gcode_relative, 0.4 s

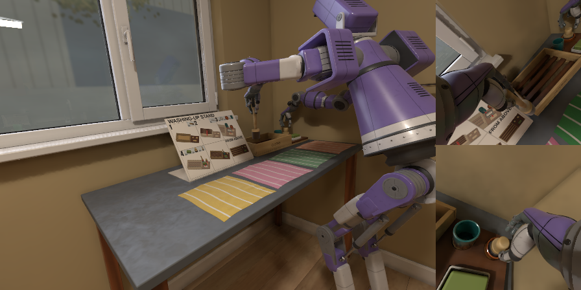R 715 -145 109, 0 0 -100, 99 12 0, 52, tips 15 14 124, 24 80 125, 6 80 125, -10 40 66. L 455 251 252, 0 0 -100, -100 0 0, 11, tips 15 -31 124, 24 -57 125, 6 -56 125, -10 -43 56. Base. Camera -552 812 329, 93 -31 -21, -34 -94 -8

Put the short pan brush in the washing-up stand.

T1 G91 G1 X-50.8 Y1.3 Z14.6 A-0.1 B-0.3 C-1.0 S51.8
T2 G91 G1 X0.0 Y0.0 Z0.0 A0.0 B0.0 C0.0 S0.0
